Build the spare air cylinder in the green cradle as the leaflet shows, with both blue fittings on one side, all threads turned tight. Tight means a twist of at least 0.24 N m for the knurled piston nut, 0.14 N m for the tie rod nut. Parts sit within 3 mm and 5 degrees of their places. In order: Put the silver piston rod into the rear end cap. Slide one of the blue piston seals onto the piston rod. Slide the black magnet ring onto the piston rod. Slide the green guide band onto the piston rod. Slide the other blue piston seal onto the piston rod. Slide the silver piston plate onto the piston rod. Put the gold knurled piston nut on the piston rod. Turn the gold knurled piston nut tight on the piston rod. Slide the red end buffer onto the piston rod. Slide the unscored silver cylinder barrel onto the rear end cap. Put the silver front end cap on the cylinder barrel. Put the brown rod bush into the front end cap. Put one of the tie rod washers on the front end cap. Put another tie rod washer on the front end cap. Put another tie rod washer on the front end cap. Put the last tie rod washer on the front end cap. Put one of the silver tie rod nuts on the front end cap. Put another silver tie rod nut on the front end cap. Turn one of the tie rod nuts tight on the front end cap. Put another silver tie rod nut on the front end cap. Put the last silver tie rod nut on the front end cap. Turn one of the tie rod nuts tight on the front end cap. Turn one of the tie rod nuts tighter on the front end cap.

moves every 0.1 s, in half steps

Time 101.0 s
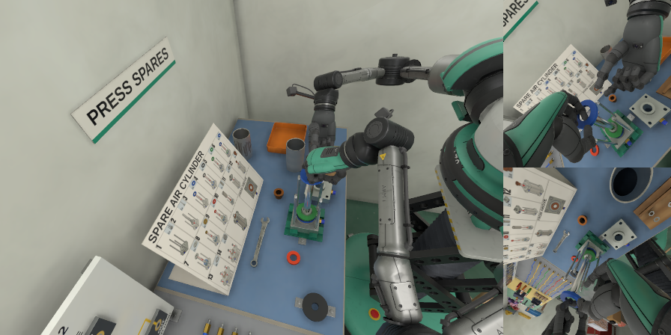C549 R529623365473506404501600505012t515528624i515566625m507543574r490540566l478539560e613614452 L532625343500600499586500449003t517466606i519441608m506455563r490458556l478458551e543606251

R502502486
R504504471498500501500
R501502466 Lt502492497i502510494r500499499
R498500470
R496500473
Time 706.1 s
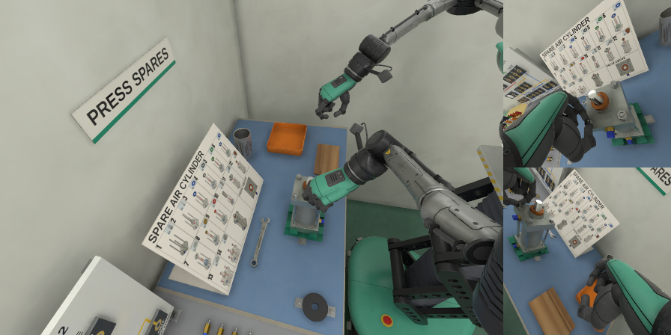C549 R551626410500600500401500484008t518531607i518563608m507544574r490540566l479539559e649559452 L532639335500600500600500506002t518466607i518442609m507455563r490458556l478458551e553556259

hold
Lt501502500i500498500
Lt501503500i500498500
Lt500505501i499497500
Lt500503499i500497499
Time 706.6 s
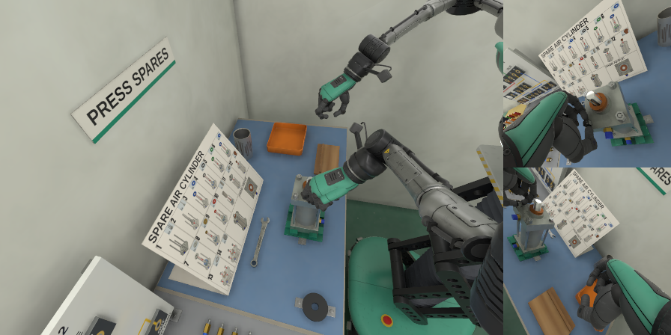C549 R551626411500600500401500484008t518531607i518563608m507544574r490540566l479539559e649559452 L532640336500600500600500505007t518470607i518439609m507456564r490458556l478458551e553556259

Lt500500499i500497499m500500504r501502503l500500502
Lt500498499i500499499m500500506r500501506l501502505
Lm500500506r500501505l500501503
Lm500500506l500502505
Lr500500502l500501504
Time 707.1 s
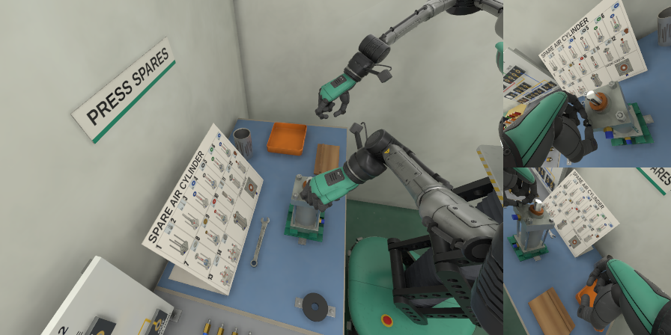C549 R551626411500600500401500484008t518531607i518563608m507544574r490540566l479539559e649559452 L532640336500600500600500505008t518470606i518436608m507457571r490460562l478460556e553556259

Lr500500502l501501503
Lr500500502
R498500496t500499500i500501500 L500498500m499500501r500500502l501500501
R489502483500496500500 L500490500r500500502l500500501
R479504466500490500500 L500482500m500500501r500500502
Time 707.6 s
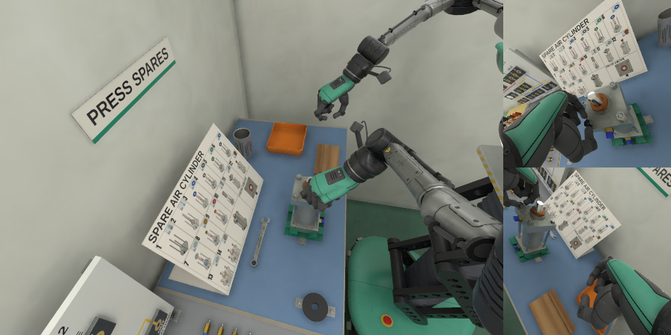C549 R550626408501600500402501481009t517530607i518564608m507544574r490540566l479539559e647559452 L532638336500600500600500505008t518469606i518436608m506457574r490460565l479461559e553556259

R465506444500484500500 L500480500
R454508425500480500500 L497482495500502500500
R447508417498478501500 L493486477500508500500
R446508415498478501500e409486465 L486488453500518500500
R447508412498478501500e409484456 L479486426500528500500
